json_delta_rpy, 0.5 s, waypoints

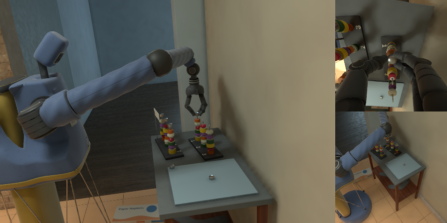R 817 212 200, 1 0 -100, 100 6 1, 13, tips 0 -19 177, 15 16 178, -15 18 178. Base. Camera 556 -1371 736, 5 95 -31, 99 -8 -9

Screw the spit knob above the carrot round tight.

{"arm": {"position": {"x": -0.2, "y": -1.1, "z": -1.8}, "rotation": {"roll": -0.3, "pitch": 0.4, "yaw": 6.4}, "grip": 0.12, "thumb": {"thumb_x": 0.0, "thumb_y": -3.2, "thumb_z": 0.1}, "index": {"index_x": 0.0, "index_y": 2.9, "index_z": 0.0}, "middle": {"middle_x": 0.0, "middle_y": 2.9, "middle_z": 0.1}}, "base": {"forward": 0.0, "left": -0.1, "turn_left": 0.0}}
